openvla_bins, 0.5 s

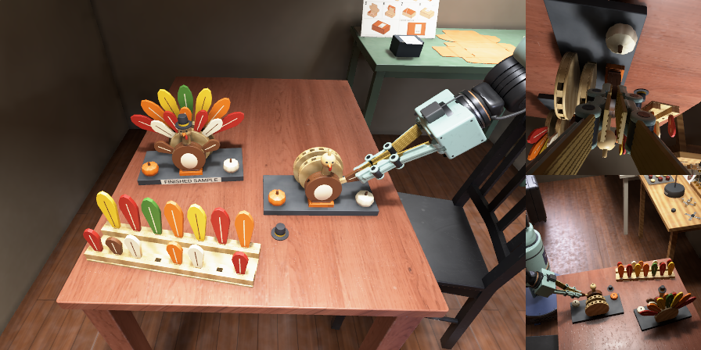R 250 -8 764, -74 51 43, 1 65 -76, 6. Base. Camera 616, 2 -76 -65

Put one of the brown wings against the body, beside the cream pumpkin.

117 132 131 128 128 128 0 128 128 128
